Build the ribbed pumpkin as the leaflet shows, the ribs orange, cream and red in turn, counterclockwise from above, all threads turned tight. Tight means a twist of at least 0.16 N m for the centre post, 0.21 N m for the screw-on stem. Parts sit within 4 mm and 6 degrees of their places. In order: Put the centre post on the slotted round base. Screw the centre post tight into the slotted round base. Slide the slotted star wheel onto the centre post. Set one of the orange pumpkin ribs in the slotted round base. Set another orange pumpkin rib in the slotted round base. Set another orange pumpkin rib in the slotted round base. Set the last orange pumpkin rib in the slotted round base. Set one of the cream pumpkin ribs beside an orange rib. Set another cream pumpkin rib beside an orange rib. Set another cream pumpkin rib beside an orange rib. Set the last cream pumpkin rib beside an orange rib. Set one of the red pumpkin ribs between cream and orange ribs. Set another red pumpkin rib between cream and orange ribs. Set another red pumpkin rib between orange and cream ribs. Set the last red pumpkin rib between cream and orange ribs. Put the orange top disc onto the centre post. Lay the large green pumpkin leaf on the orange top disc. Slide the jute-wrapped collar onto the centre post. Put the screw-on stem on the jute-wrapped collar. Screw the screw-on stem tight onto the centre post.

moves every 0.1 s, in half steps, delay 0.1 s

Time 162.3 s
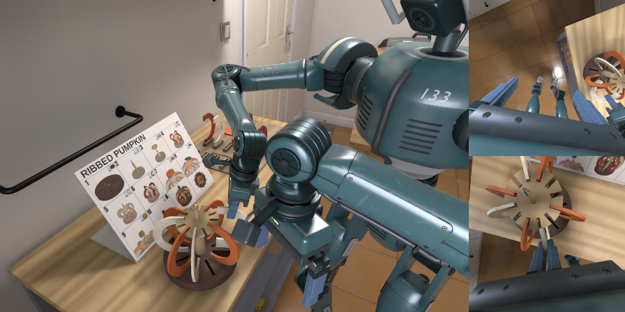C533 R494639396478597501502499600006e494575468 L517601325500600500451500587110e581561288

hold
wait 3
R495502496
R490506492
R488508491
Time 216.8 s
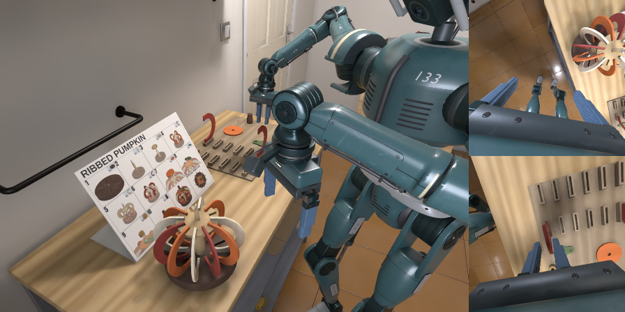C533 R525640526493599487412500547024e590548554 L523601357500600500459500591110e582561314

R500548500
R502528501
hold
R500500500
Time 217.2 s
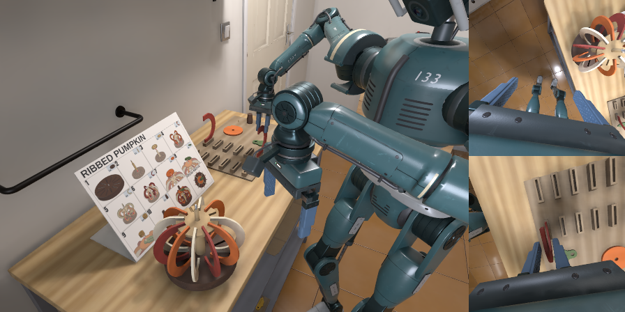C533 R525647526493599488412499547024e587549554 L522601357500600500459500591110e582561314

Re506506502
hold
hold
R500500500500500500476
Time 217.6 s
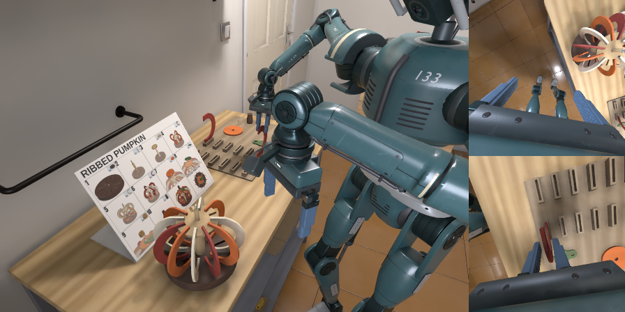C533 R525647526493599488412499547024e587550555 L523601357500600500459500591110e582561314

R500500500
hold
hold
hold
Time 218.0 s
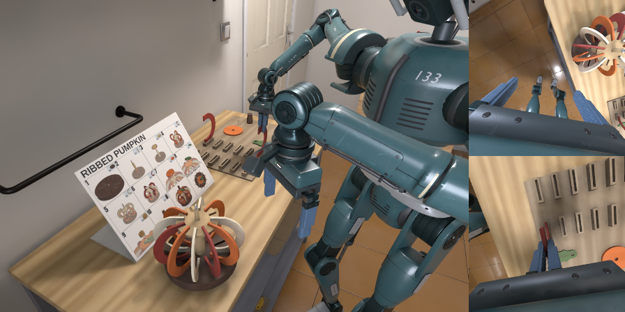C533 R525647526493599488412499547006e587550555 L523601357500600500459500591110e582561314

hold
R500498500
R500482500
R500464500
R501450492499492502500
R500448481501478503500
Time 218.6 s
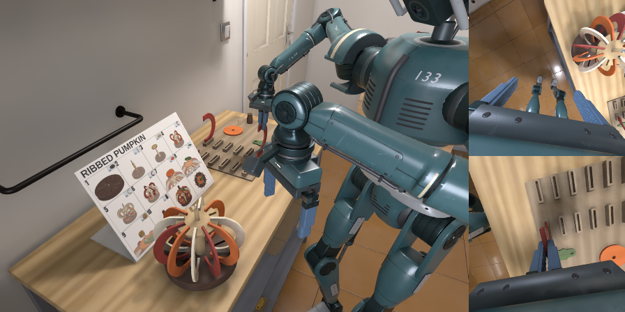C533 R525642526493599487412499547006e591548554 L522601357500600500459500591110e582561314

R500464464504456506500
R502484448505436508500e489506502
R502494437507424511500e478512503
R501496432507420511500e467510503
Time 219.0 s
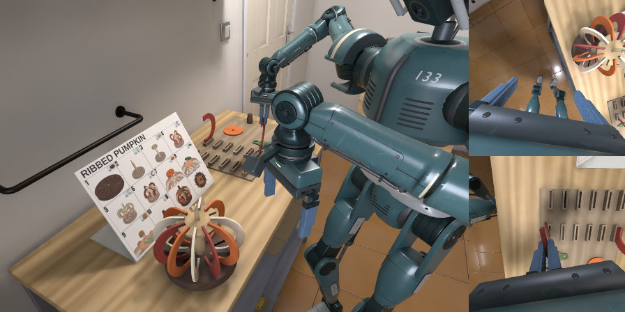C533 R526635517492599488401494511006e589549554 L522601357500600500459500591110e582561314

R501494432507418509500e461510503
R500494434507418509500e453512500
R499496434507418511500e449516499
R497494433505418510500e444520497
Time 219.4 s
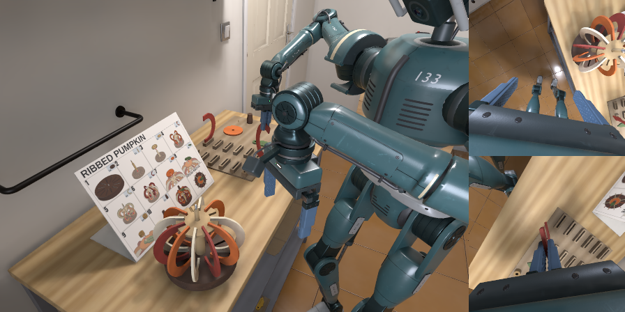C533 R526634502492599489414488451006e579551555 L522601357500600500459500591110e582562314

R495494437505418508500e440522495
R495494438507418509500e437526492
R495496438507418509500
R493494438507418511500
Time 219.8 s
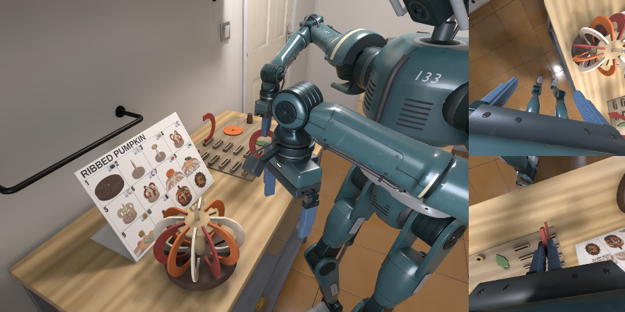C533 R524633488492599490459488409006e566557553 L523601357500600500459500591110e582562314

R491494437507418509500
R488494438507418509500
R488496440505416508500
R487496442505416508500
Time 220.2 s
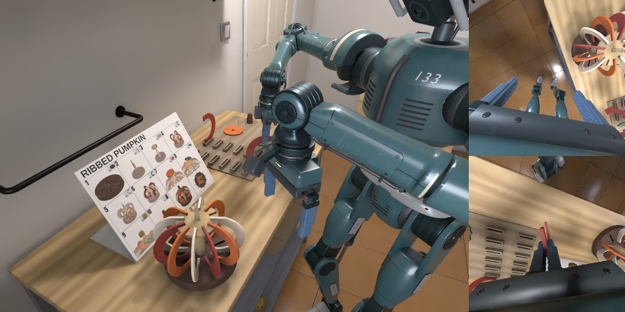C533 R522632474492599491520493402006e551564548 L522601357500600500459500591110e582561314

R485494441507418509500
R483494441507418509500
R483494441508418507500e435522451
R485494441508418507500
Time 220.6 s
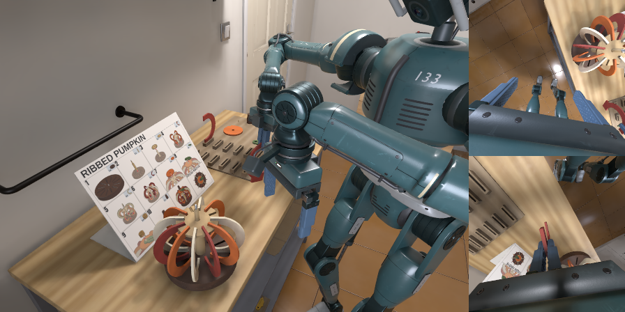C533 R519631461492599492574501433006e536570538 L522601357500600500459500591110e582561314

R485494441508418507500
R486496440506416506500
R483494441506416506500
R483494443508418507500
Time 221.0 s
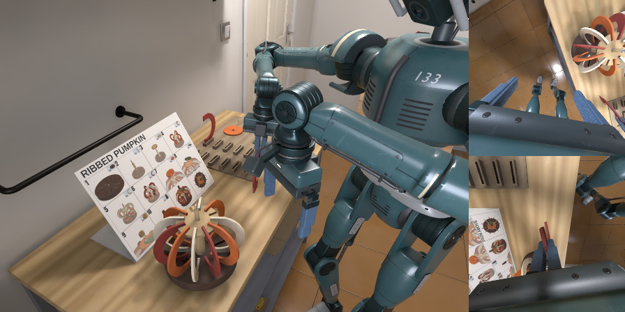C533 R515629448492599493599507489006e525574526 L522601357500600500459500591110e582561314

R482494444508418507500
R480494444506416506500
R476494444506416506500e468496442
R476496444506416506500e471492440
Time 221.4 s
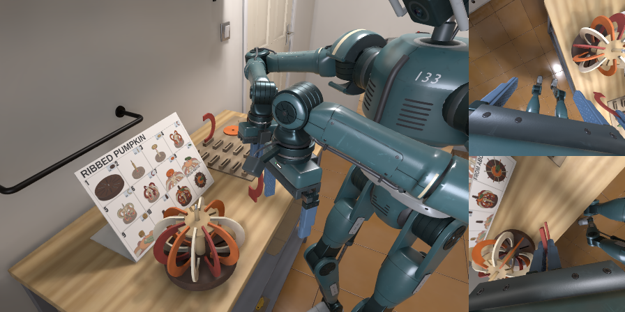C533 R511628436492599494587510549006e517575513 L522601357500600500459500591110e582561314

R475494446506418506500
R472494447506418506500
R470494449509416505500
R470494449509416505500
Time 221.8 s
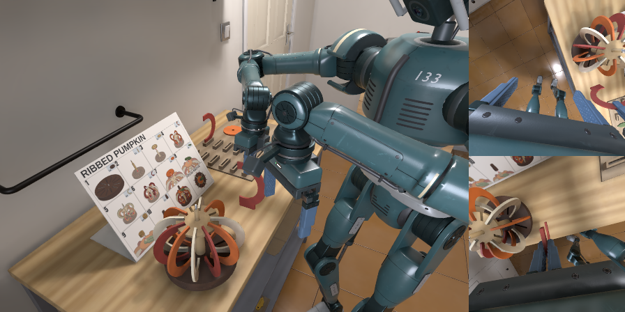C533 R505627424491599495542509591006e511574501 L523601357500600500459500591110e582561314

R470494449507416505500
R467496450507416505500
R466500452506420506500
R470510455505430508500
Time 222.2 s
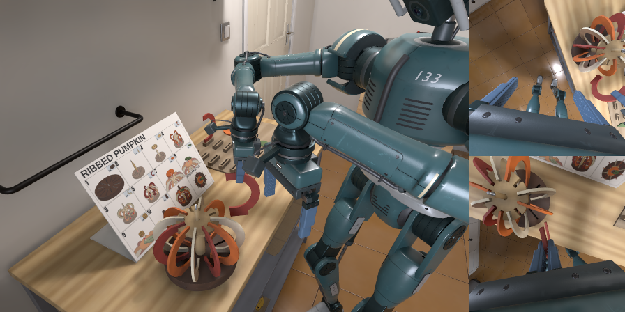C533 R498626413491600496481502598006e509572489 L523601357500600500459500591110e582561314

R470534466500452513500
R471556479494476517500
R478560490493490514500
R485546495494498511500
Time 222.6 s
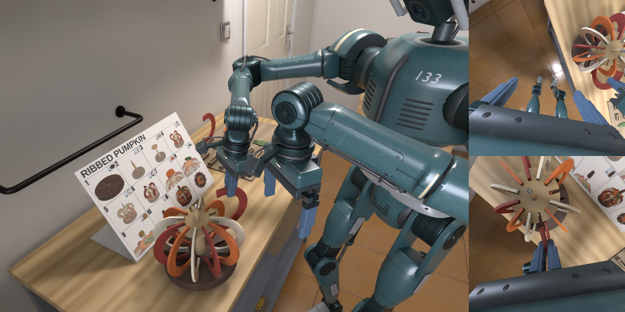C533 R492634407484598492452499588006e509576486 L522601357500600500459500591110e582561314

R492526497495500507500
hold
hold
hold
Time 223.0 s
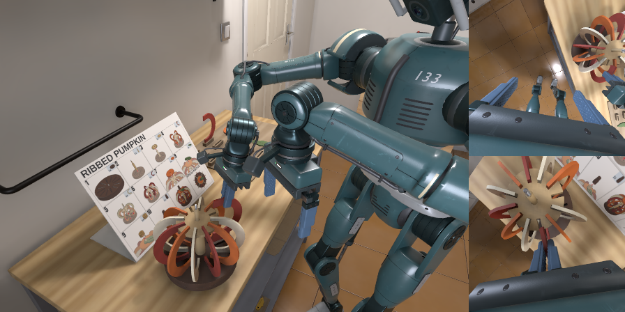C533 R490639406480597489451499587006e509578486 L523601357500600500459500591110e582561314

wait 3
R497504497
R496506492
R495508490
R495508490500502500500
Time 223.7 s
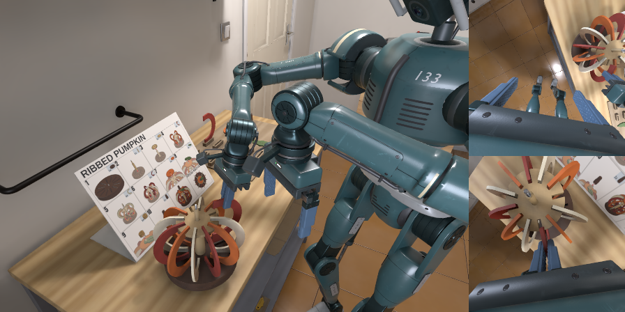C533 R490640405480597489451499587006e509578485 L522601357500600500459500591110e582561314

R498508495
R501506498
R500504500
R500508500
hold
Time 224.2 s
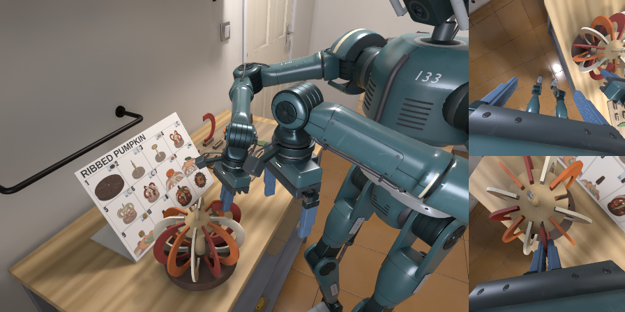C533 R489641404480597490452499588006e509579484 L523601357500600500459500591110e582561314

hold
R497504503
R495502507
hold
hold
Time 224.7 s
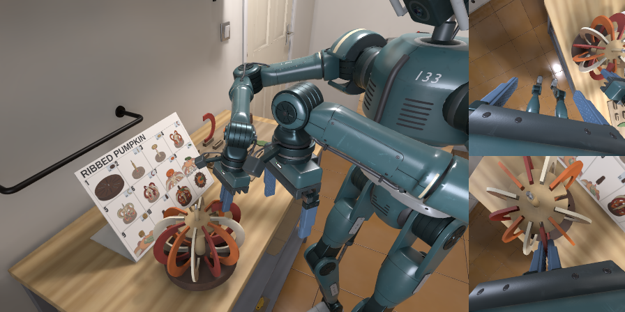C533 R489641405480597489452500588006e509579485 L523601357500600500459500591110e582561314

R500500500
R500502500
R501502498
R501502498
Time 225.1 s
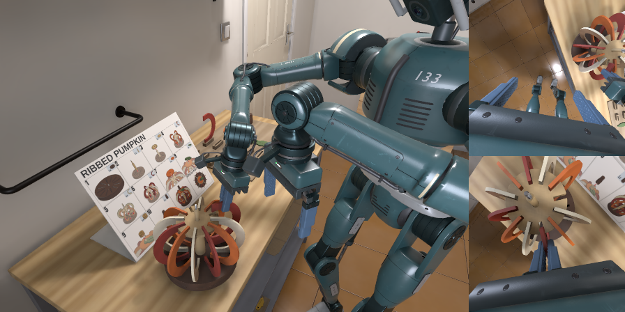C533 R489641405480597489452500588006e509579485 L523601357500600500459500591110e582561314

R501502498
hold
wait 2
R502500501
R504500499
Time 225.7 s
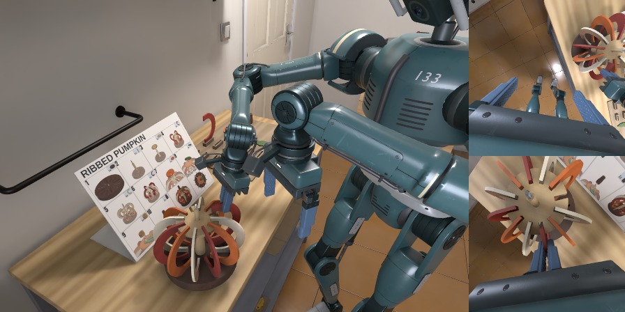C533 R489642405480597490452499588006e509579484 L522601357500600500459500591110e582561314

R504502499
R503504499
R501506498
R501508498
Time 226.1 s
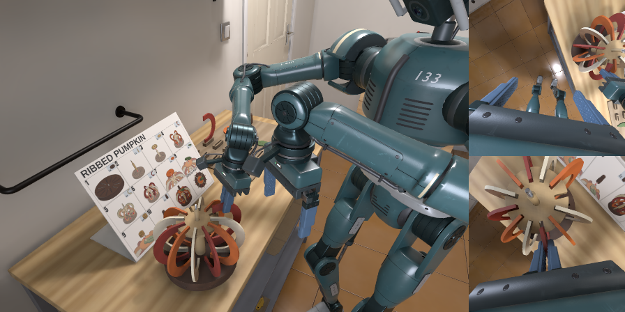C533 R490642404479597490452499588006e509579484 L522601357500600500459500591110e582561314

R498508499501500498500
R496506499501500496500
R496506499501500496500
R497506497501500496500
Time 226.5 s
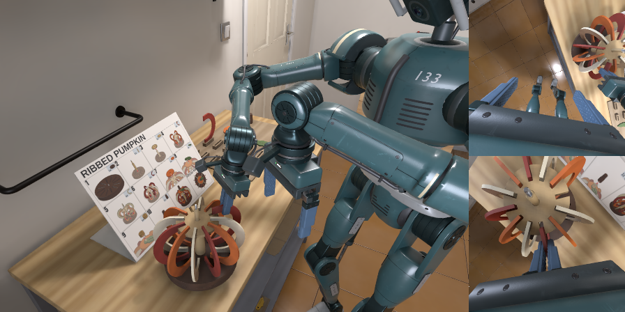C533 R489644404481598490452499588006e509580483 L522601357500600500459500591110e582561314

R497506497504500495500
R495506496
R496508499501500496500
R496508499501500496500
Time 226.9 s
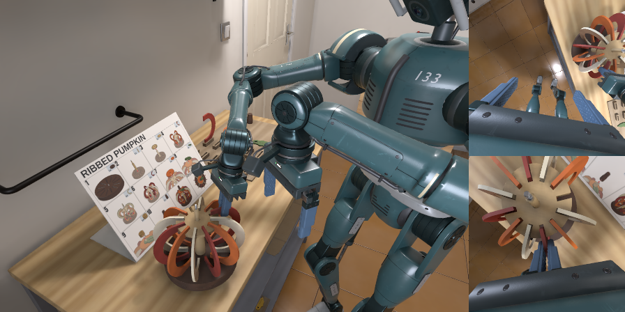C533 R488645404484598493452499588006e509580481 L522601357500600500459500591110e582561314

R496504499501500496500
hold
hold
hold
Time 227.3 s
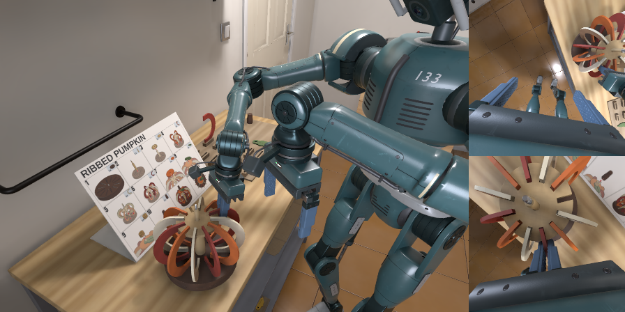C533 R488646403486599493452499588006e509581480 L523601357500600500459500591110e582561314

R500502500500500500518
hold
hold
hold
hold
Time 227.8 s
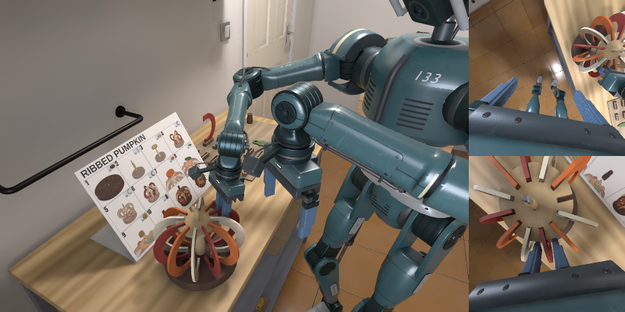C533 R488646403486599493452499588024e509581480 L522601357500600500459500591110e582561314

hold
R500492500
R500478500
R498460499
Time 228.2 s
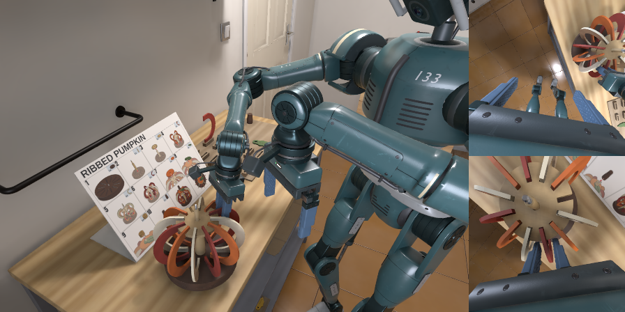C533 R488645403486599493452499588024e509580480 L522601357500600500459500591110e582561314

R498448499
R500432500
R500416500502500501500
R500418500
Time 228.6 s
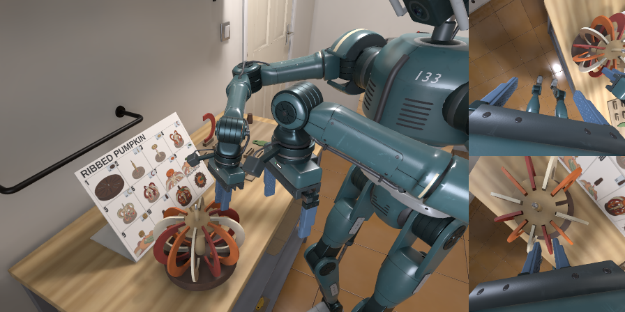C533 R488632403486599493452499588024e508573481 L522601357500600500459500591110e582561314

R500438500
R499464502
hold
hold
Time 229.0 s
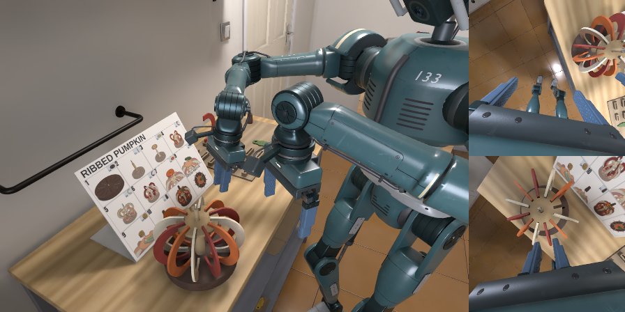C533 R488620403485599494452499588024e508569481 L523601357500600500459500591110e582561314

hold
hold
hold
B501498500
B501496501
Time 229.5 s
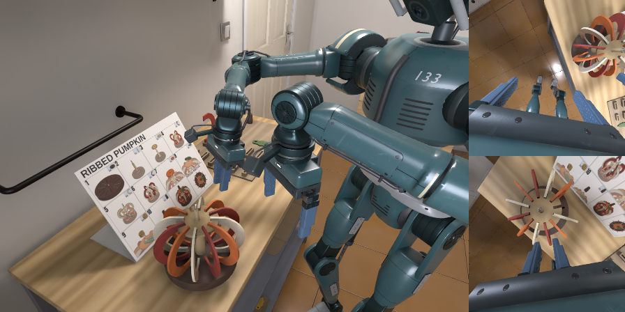C533 R488620404485599494452498588024e507569481 L522601357500600500459500591110e582561314

R498500499 B501496501
hold
hold
hold
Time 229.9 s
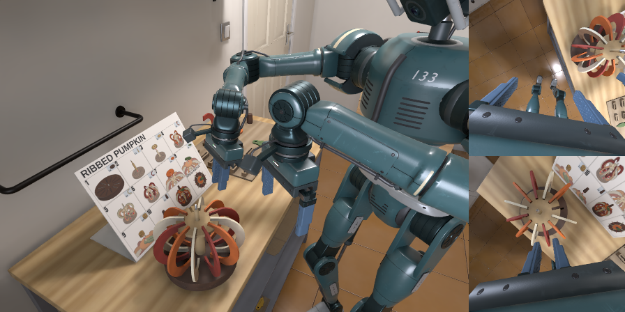C533 R487620404486599494452498588024e507569481 L522601357500600500459500591110e582561315

R498502510498510499500
R496502524496524499500
R495504543493544495500
R494506557491562495500
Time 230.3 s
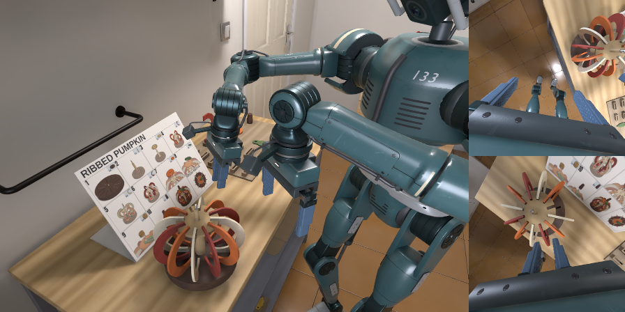C533 R486621409486599493469502595024e507570486 L522601357500600500459500591110e582561315

R492508569489574494500
R490508575488580493500
R489508577488582491500
R489506577488582491500
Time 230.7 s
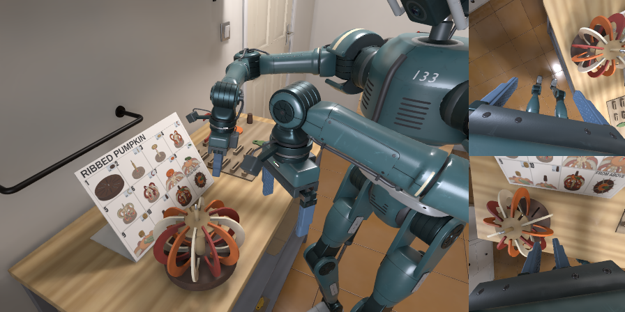C533 R484623425486599493526511596024e510572501 L522601357500600500459500591110e582561315

R492508576490582492500
R492508576490582492500
R490508575490582492500
R490508575488582491500
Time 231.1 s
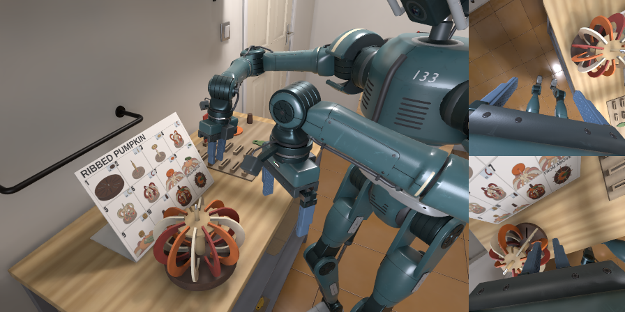C533 R482624441487599492577515562024e516573516 L522601357500600500459500591110e582561315

R489508577488582491500
R489506577490582492500
R490508575491580490500
R490508575491580490500
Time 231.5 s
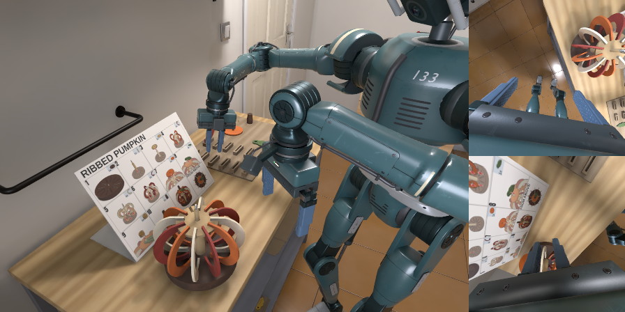C533 R480626458488599491599512505024e524572528 L522601357500600500459500591110e582561315

R490508575491582490500
R490508575491582490500
R490508575490582492500
R489508577490582492500
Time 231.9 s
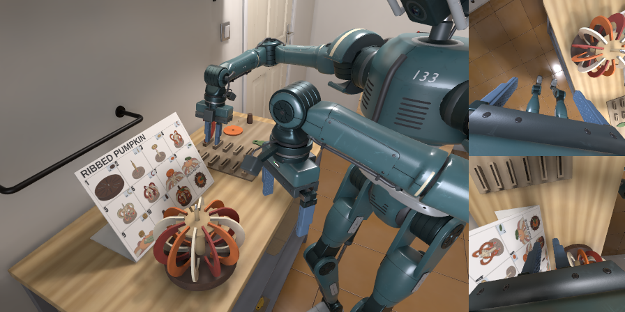C533 R478628474489599491584504446024e533570537 L522601357500600500459500591110e582561315

R490506575491582490500
R490508575491582490500
R490508575491582490500
R491508578491580488500
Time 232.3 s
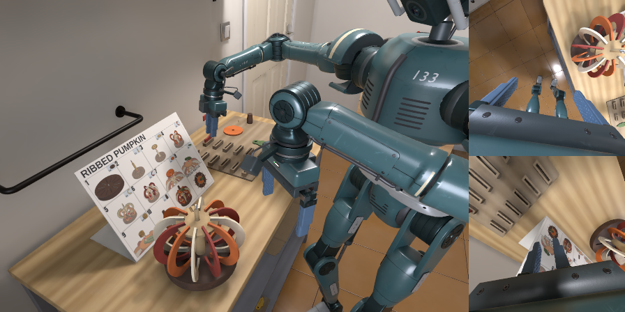C533 R476629491490599490537494407024e540568543 L522601357500600500459500591110e582561315

R490506575491580490500
R490508575493582491500
R489508577493582489500
R490508575491580488500
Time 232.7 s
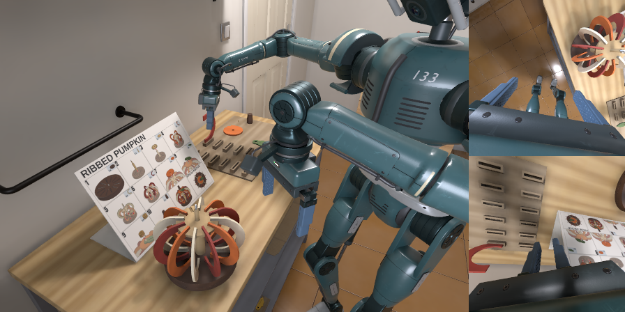C533 R474631508491599489477487404024e546565546 L522601357500600500459500591110e582561315

R490508575491580488500
R489508577493582489500
R489508577493582489500
R490508575493582489500
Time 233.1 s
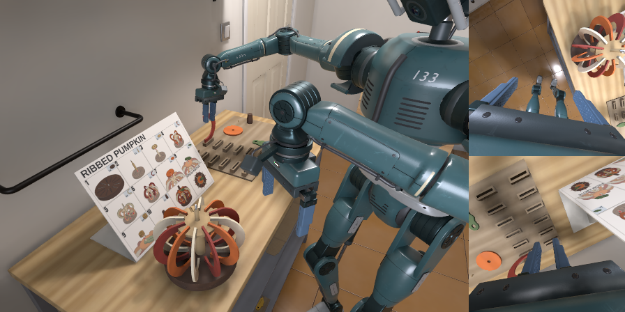C533 R472633524492599488425486436024e548564548 L522601357500600500459500591110e582561315

R490508575493582489500
R489508577493580489500
R489508577493580489500
R490506575493580489500
